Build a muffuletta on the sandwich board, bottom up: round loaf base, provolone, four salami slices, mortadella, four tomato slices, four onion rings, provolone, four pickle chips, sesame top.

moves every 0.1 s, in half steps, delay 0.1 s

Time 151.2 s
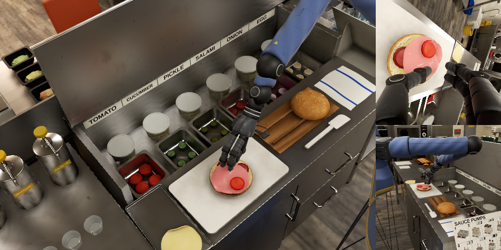C550 R513786443461570440462428442032t500472677i515526679m485526678e614678566

R422496517519470492500t500493500i500507500m500507500e401452452
R420496519519472492500e402454446
R419498517519472492500t500496500e399454439
R419500517520472494500e395460429
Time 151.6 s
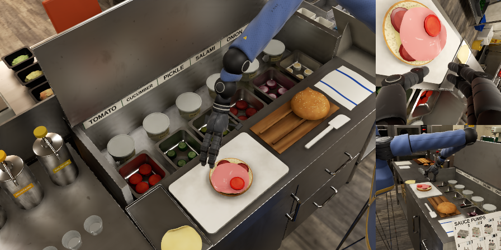C550 R496786447478579443472439426044t500466677i515532678m485532678e593667555

R419500517521472495500e399458424
R421502516522472497500
R422504517522472497500
R421506516520472498500e410498419
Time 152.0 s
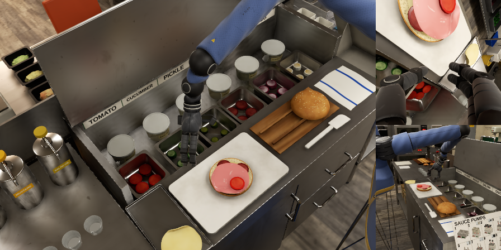C550 R478787451493587452488451414047t500464677i515534678m485534678e572657539

R424518516522472500500e413510417
R422530517523472501500e414516411
R421538516521472502500e415534408
R423548515521472502500e421552411
